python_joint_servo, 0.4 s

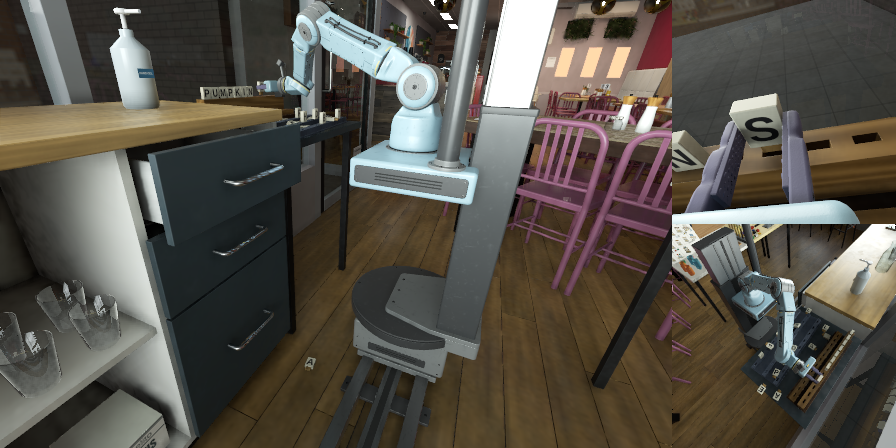R joints 5 61 -37 83 -7 -71 -113, 791 -262 936, 100 0 -8, 0 -100 0, 31. Torso joints 453. Base. Camera -127 988 982, 37 -83 -42, -91 -42 3
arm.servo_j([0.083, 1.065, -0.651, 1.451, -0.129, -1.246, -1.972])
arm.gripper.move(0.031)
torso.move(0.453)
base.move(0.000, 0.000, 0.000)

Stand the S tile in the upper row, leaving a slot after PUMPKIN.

arm.servo_j([0.085, 1.070, -0.645, 1.452, -0.117, -1.262, -1.980])
arm.gripper.move(0.021)
